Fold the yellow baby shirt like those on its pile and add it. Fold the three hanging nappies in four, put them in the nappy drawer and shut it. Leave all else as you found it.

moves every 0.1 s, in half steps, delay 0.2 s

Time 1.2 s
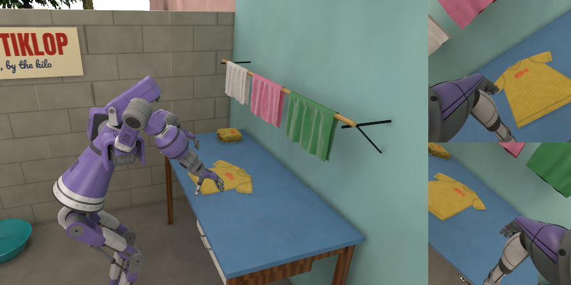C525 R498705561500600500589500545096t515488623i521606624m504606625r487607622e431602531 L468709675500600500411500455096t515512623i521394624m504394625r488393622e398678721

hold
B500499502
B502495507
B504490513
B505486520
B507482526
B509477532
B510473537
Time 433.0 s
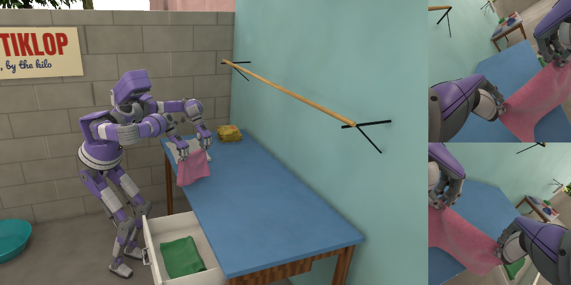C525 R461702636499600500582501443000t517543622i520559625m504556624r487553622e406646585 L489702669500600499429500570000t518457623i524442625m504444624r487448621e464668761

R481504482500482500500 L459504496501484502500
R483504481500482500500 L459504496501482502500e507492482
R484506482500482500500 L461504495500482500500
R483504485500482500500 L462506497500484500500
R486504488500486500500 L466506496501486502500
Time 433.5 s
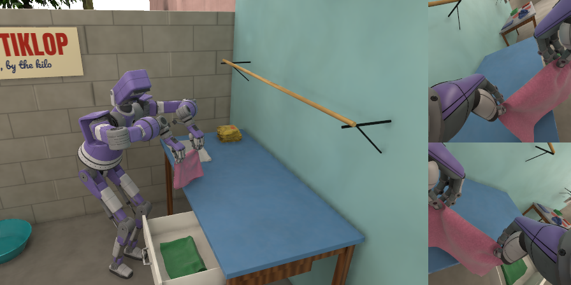C525 R457703631500600500591500458000t517543622i520559625m504556624r487553622e396648577 L478703668500600499418500558000t518457623i524442625m504444624r487448621e465668758

R489504489500488500500 L472504496503488500500
R493504491501492502500 L480502497502492499500
R495502494501494502500 L489502499500494500500
L494502499
L497500500
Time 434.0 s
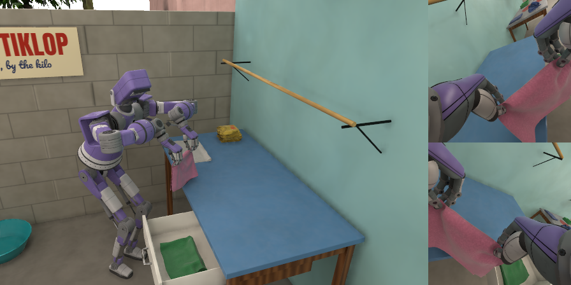C525 R453704628499600500595501469000t518543622i520559625m504556624r487553622e388651572 L470704667500600499412500548000t518457623i524442625m504444625r487448621e467668753

hold
hold
L500500500
hold
B500499501
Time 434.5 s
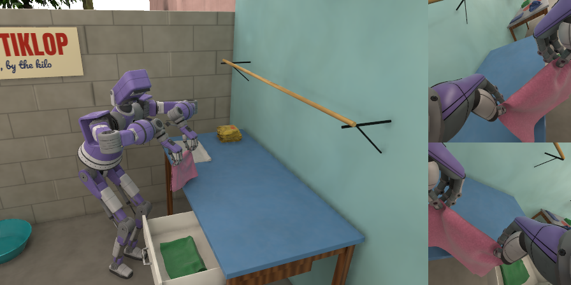C525 R453704628499600500595501469000t518543622i520559625m504556624r487553622e388651572 L470704667500600500412500548000t518457623i524442625m504444625r487448621e467668752

B499497502
B499495502
B499493503
B499491504
B498489506
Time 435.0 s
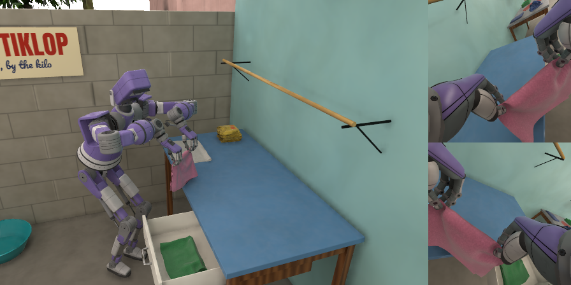C525 R453704627499600500595501470000t518543622i520559625m504556624r487553622e388651570 L469704667500600499412500547000t518457623i524442625m504444625r487448621e465668752

B498488506
B497486507
B497484508
B497483509
B497481509
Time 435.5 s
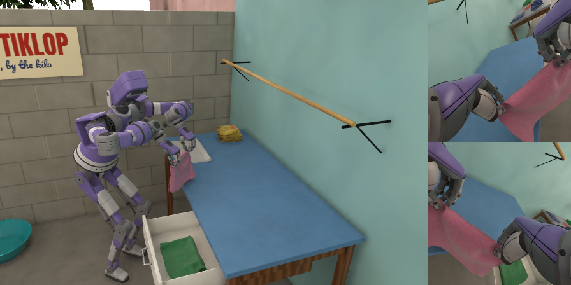C525 R451704624499600500596501472000t518543622i520559625m504556624r487553622e387651566 L466704664500600499411500545000t518457623i524442625m504444625r487448621e461668749

B497480510
B496478511
B496477511
B496475512
B495474513
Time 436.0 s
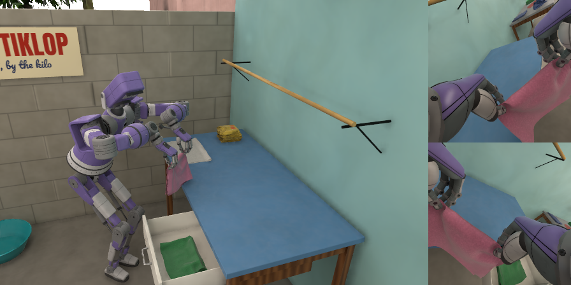C525 R447704617499600500597501476000t518543622i520559625m504556624r487553622e386651557 L461704658500600499409500541000t518457623i524442625m504444625r487448621e451668742

B495472514
B495472514
B495470516
B495469516
B495467516
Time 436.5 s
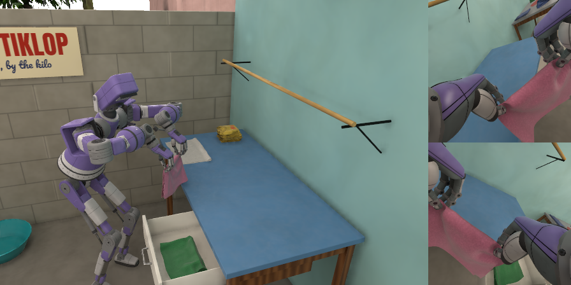C525 R443704609499600500598501481000t518544622i520559625m504556624r487553622e385651546 L454704651500600499407500536000t518457623i524442625m504444625r487448621e441668735

B494466516
B494465517
B494465518
B494464518
B494463519
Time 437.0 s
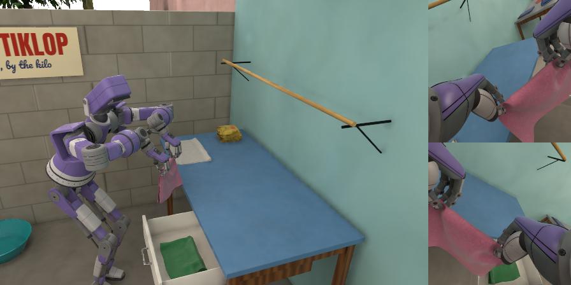C525 R438704600499600500599501487000t518544622i520559625m504556624r487553622e385651534 L448704642500600499405500531000t518457623i524442625m504444625r487448621e430668726

B494462519
B494461520
B493460520
B493460520
B493459520
